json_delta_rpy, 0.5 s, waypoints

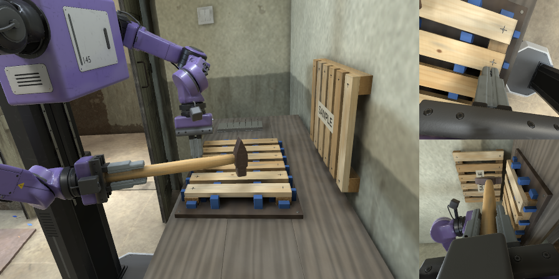R 296 -227 928, 95 32 -1, 4 -15 -99, 25. L 394 -87 885, 2 -20 -98, -99 -12 0, 1. Base. Camera 554 -709 1193, -18 91 -36, 98 15 -10

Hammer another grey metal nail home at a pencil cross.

{"right": {"position": {"x": 0.1, "y": 0.3, "z": 1.3}, "rotation": {"roll": 0.4, "pitch": -1.3, "yaw": 0.0}, "grip": 0.00}, "left": {"position": {"x": 3.9, "y": 54.7, "z": 14.3}, "rotation": {"roll": 0.4, "pitch": 0.1, "yaw": 1.5}, "grip": 0.00}, "base": {"forward": -0.2, "left": 0.0, "turn_left": 0.0}}
